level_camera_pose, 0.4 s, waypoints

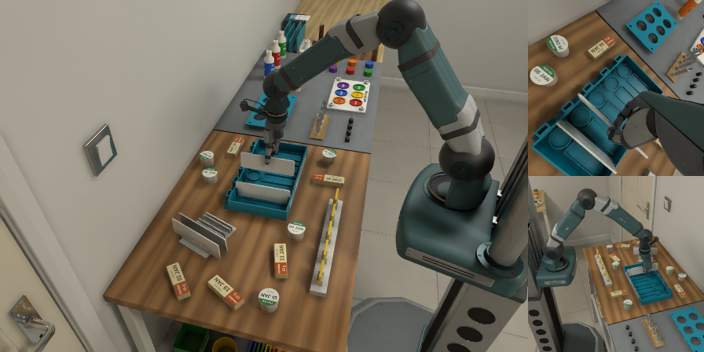R 4 755 942, -16 80 -58, 21 60 77, 0, tips 17 47 121, 18 60 108, 6 44 74. Base. Camera 866, -1 65 76, 100 1 0
R501689486484580442521560577000t500500500i500500500m500500500 B500500500

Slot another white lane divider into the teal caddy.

R502693485482580443518559578000t501504498i500499500
